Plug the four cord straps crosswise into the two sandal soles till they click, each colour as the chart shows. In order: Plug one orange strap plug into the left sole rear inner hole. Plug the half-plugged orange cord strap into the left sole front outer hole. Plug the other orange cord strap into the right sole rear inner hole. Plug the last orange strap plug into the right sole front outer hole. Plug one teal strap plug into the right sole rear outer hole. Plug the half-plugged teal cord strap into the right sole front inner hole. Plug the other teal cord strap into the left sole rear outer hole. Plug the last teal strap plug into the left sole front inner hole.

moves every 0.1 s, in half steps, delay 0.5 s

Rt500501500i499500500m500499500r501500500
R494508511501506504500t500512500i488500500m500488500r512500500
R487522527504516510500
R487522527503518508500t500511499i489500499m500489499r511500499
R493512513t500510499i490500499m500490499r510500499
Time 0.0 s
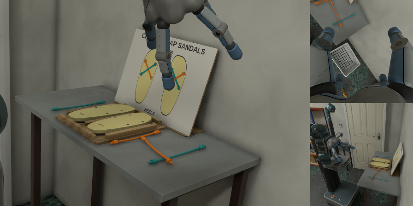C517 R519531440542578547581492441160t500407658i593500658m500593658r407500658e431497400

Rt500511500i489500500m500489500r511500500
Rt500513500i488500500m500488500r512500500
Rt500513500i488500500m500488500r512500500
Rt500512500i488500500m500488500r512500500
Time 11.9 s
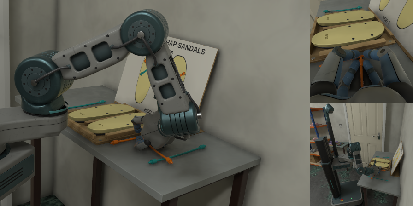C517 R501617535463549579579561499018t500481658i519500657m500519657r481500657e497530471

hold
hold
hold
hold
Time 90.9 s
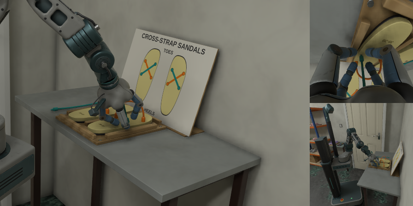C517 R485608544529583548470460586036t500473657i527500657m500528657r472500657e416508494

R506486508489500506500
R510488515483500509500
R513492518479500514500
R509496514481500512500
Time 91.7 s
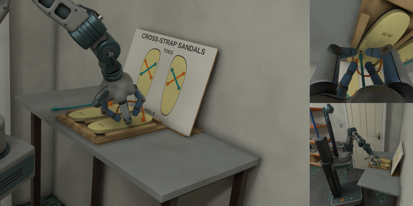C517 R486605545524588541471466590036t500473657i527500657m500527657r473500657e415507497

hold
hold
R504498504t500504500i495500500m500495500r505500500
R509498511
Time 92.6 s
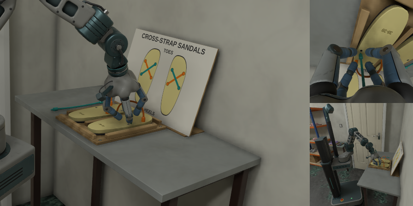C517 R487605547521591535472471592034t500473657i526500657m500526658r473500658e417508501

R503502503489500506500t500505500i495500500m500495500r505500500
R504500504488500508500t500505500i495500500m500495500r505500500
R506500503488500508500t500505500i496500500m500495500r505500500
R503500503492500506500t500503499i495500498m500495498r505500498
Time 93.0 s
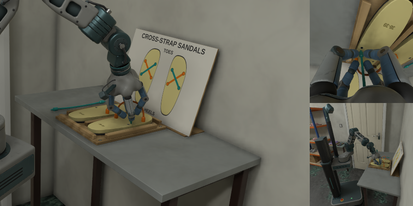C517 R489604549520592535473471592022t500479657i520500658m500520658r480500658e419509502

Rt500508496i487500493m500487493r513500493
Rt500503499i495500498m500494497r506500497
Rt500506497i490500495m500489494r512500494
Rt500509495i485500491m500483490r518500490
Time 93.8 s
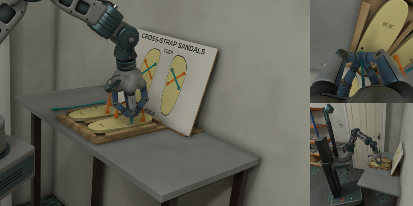C517 R490605550514596524474480595004t500489656i510500656m500513657r487500658e422510506

R490500490i488500493r515500492
R496506499
R500508503
R502506504m500486492
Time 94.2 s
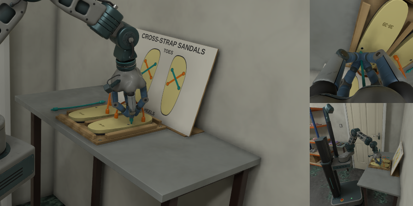C517 R489604549514596524474480595003t500490656i510500656m500512657r487500657e422510506

hold
hold
hold
hold
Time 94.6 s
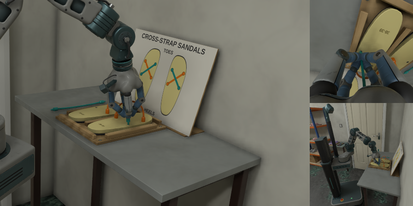C517 R487604547514596524474480595004t500490656i510500656m500512657r487500658e420509505

R499498499
R496496499
R497500500
R500504503
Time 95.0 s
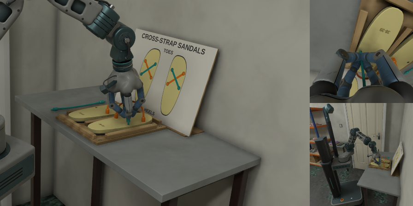C517 R487605548514596524474480595003t500490656i510500656m500512657r487500658e420509505

R502504504
R502504504
R503504503
hold
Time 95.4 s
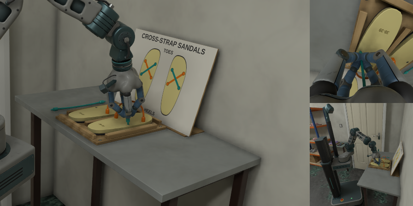C517 R486604547514596524474480595003t500490656i510500656m500512657r487500658e420509505

hold
hold
R504500504490500505500t500512493i480500487m500477486r523500486
R509500505483500509500t500520487i470500477m500467476r534500476
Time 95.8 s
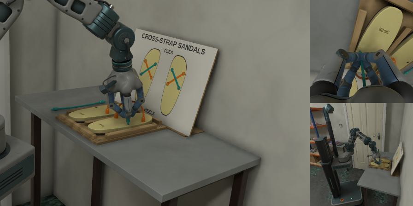C517 R487605548514596524474480595003t500490656i510500656m500512657r487500658e420509505

R510506507485500510500t500521486i468500475m500465474r535500473
R506510503489500506500
R503514500494500503500r535500474
R500516500
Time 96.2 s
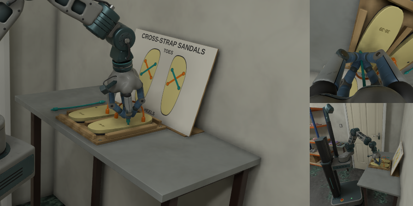C517 R487605548514596523474481595003t500490656i510500656m500512657r487500658e420509505

R500518500
R499522499t500519488i470500478m500467476r534500476
R499526499t500515491i475500483m500471481r529500481
R499528499t500512493i480500487m500477485r524500485
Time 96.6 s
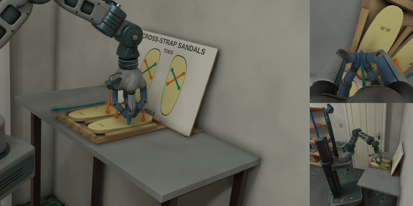C517 R488606549508599514475488596002t500491655i509500656m500512657r488500657e425511510

Rt500501500i495500498m500493497r507500497
hold
R497514500r508500496
R497506500m500492496
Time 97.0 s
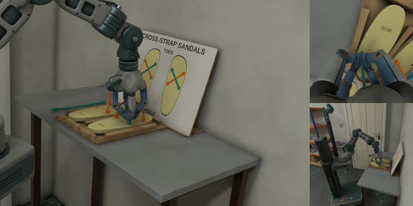C517 R489607549509599514475488596002t500491655i509500656m500512657r488500657e425512511

R499506501
R499506501
hold
hold
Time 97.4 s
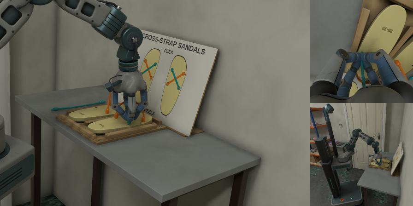C517 R489607549509599514475488596004t500489656i510500656m500513657r487500657e426512510

hold
hold
hold
hold
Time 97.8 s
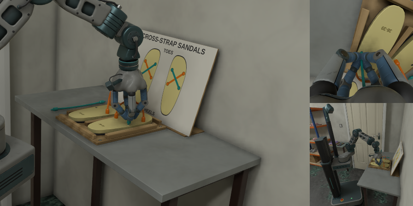C517 R489607549508599514475489596004t500489656i510500657m500513657r487500657e425512510

R497512500
R497516500
R499516499
hold
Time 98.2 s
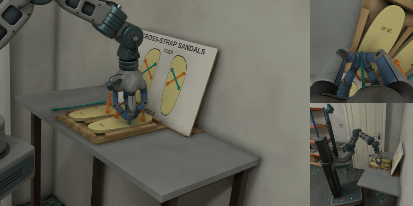C517 R489607549508599514475489596004t500489656i510500657m500513657r487500657e425512510

R501500501500500500500
hold
hold
hold
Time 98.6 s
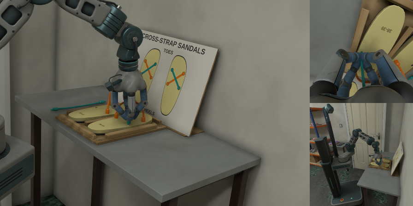C517 R489607549508599514475488596004t500490656i510500657m500513657r487500657e425512510

hold
hold
hold
hold
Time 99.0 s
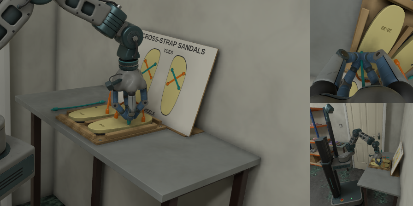C517 R489607549508599514475488596004t500490656i510500657m500513657r487500657e425512510

R500506500
R499510499
R497514500499500501500
R497516500
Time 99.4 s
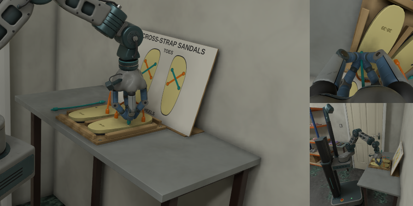C517 R489607549508599514475488596004t500489657i510500657m500513657r487500657e425512510

R500520500
R499522499
R499526499
R499526501
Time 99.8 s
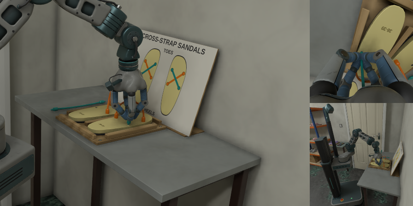C517 R489607549509599514475488596004t500489657i510500657m500513657r487500657e425512510

R499524501
hold
hold
R501512501
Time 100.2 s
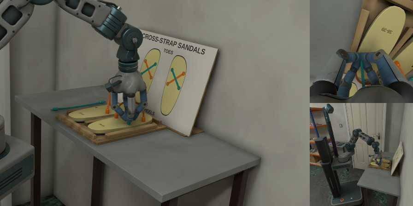C517 R488608549508599514475489596004t500490656i510500656m500513657r488500657e426512511

R501500501
R500500503
hold
R500504500t500503498i493500496m500491495r509500496
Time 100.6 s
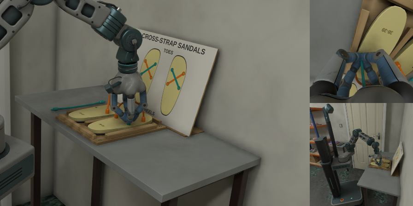C517 R488609549509599514475489596004t500490656i510500656m500513657r488500657e426512511

Rt500504498i492500496m500490495r510500496
Ri491500495m500488494r511500494
Rt500506497i489500494m500487493r512500494
Ri488500493m500486492r513500493
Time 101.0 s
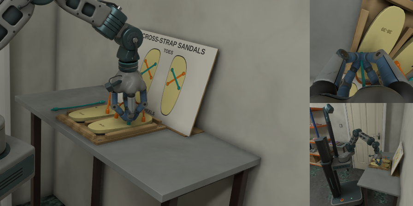C517 R488608549508599513475489596004t500490656i510500656m500513657r488500657e426512511

Rt500507496i487500493m500485492r515500492
Rt500508496i486500492m500484491r516500492
Rt500497501i504500501m500506500r494500500
hold
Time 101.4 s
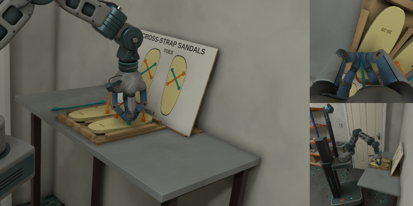C517 R488608549508599513475489596004t500489656i510500656m500513657r488500657e426512511

hold
Rm500506500r494500500
Rm500507500r493500500
Rm500507500r492500500
Rm500506501r494500501
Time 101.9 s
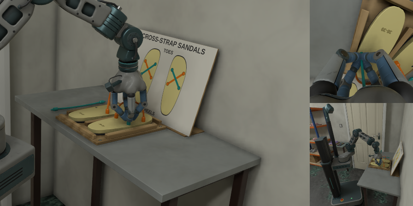C517 R488608549508599513475489596004t500489656i510500656m500513657r488500657e426512511

Rr496500501
hold
hold
R488494481
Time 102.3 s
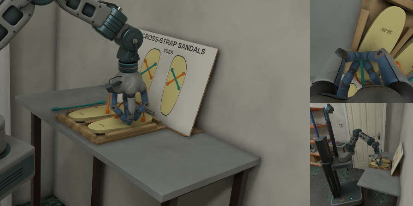C517 R488608549508599513475489596014t500487657i514500657m500520657r480500657e426512511

R474484460501504499500
R463472452510522498500
R459466459518544498500m500501500
R464464472523560499500
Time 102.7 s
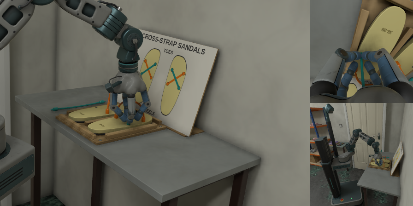C517 R488608549508599513475489596019t500487657i514500657m500525657r474500657e426512511

R470464486528566502500
R473464494533568503500
R476464494534566507500
R481466494536566511500
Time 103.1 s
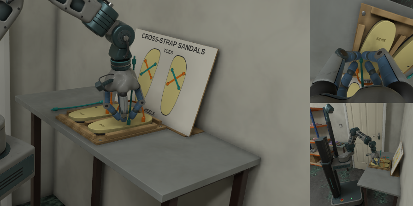C517 R483604541511598517485484598020t500487657i514500657m500526658r474500657e419508506

R491468492537564516500
R500468494538562521500
R505468494538562527500
R511470494537560531500
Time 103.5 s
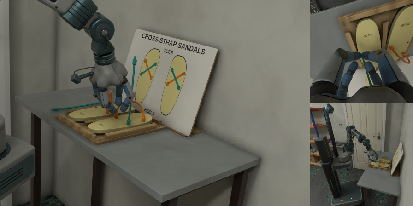C517 R477596539522593530531464588020t500487657i514500657m500526658r474500657e406501497

R513468495537558534500
R513470495538556535500e515502492
R514470494540554537500e520500496
R514470494540552540500e527498503
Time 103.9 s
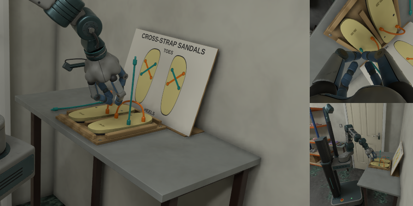C517 R475589538528586543571452552020t500487657i514500657m500526658r474500657e398499493

R517472497543550542500
R515474498544546544500
R515472498546542545500e551502501
R517472499547540546500
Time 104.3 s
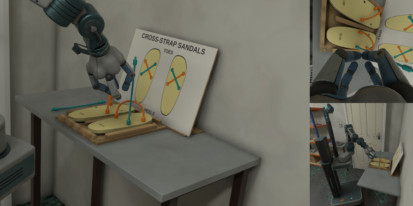C517 R477582537528580554594465504020t500487657i514500657m500526658r474500657e399498492

R518474498546536548500
R514474497544532549500
R514476499541530547500
R513482501533522538500
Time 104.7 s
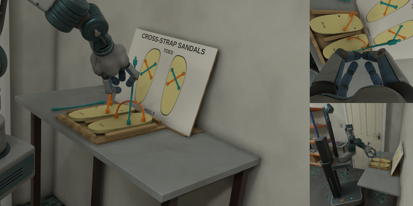C517 R480576536526570567593499464020t500487657i514500657m500526658r474500657e405498492

R507488501524514527500
R504494498513506515500
hold
hold
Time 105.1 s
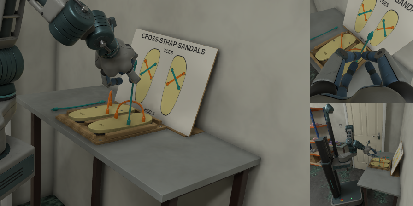C517 R484570536524555580573544448021t500487657i514500657m500526658r474500657e416499490

hold
hold
hold
hold
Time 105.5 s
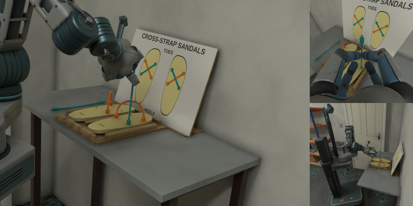C517 R485567537523547585559563450021t500487657i514500657m500526658r474500657e422500488

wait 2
R508502518
R513502536
R513500545
R511500541
R512500543499498499500
R512502549497496500500
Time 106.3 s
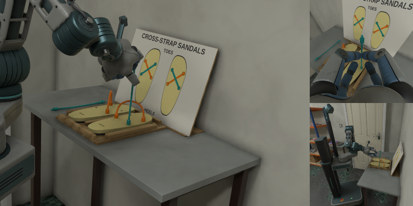C517 R485567537523547585560563450021t500487657i514500657m500526658r474500657e423500487

R512508555497494500500
R514514559497492500500
R511522565497490500500
R510530569497490500500
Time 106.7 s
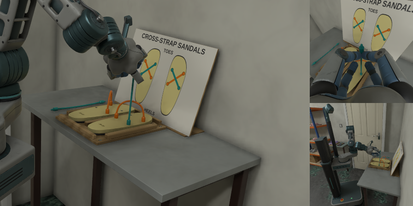C517 R488567546522547585560563450021t500487657i514500657m500526658r474500657e424500490

R505540568497490500500
R502548562497490500500
R498556555497490500500
R495562550496490499500
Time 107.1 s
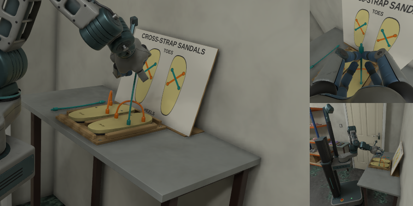C517 R491570558517549585562562452021t500487657i514500657m500526658r474500657e428501493

R493568540496488499500
R491568533497488500500e538540521
R492560520497492500500e532534516
R491546513497494500500e522524512
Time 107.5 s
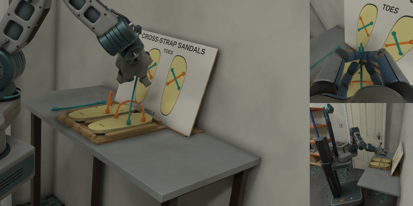C517 R491579572510551585566561456021t500487657i514500657m500526658r474500657e436505498

R496524504
R499508501
hold
R500500500
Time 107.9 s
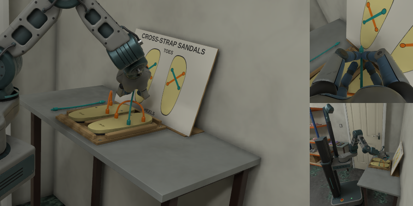C517 R490593580503553585569560460021t500487657i514500657m500526658r474500657e445512502

hold
Rt500502500i497500500m500495500r505500500
R500500500497500500500
R501500499m500495500r505500500
